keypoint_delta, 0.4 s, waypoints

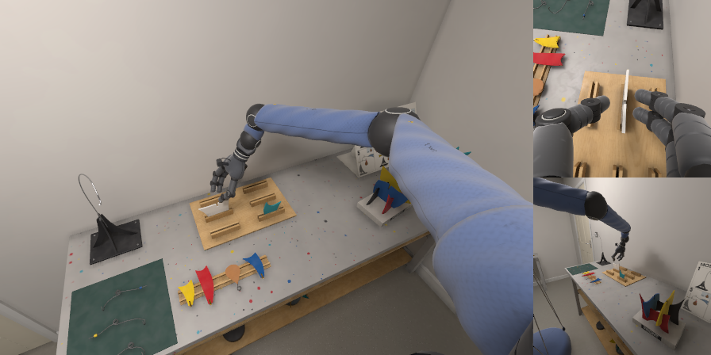R -190 760 714, -50 83 -24, -45 -1 89, 36, tips 0 -30 176, 15 28 178, -15 28 178. Base. Head -15 43. Camera 921, 0 69 73, 100 0 0

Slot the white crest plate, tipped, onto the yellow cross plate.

R483523499494497503501499497t500500500i500500500m500499500 B500500500 E502500
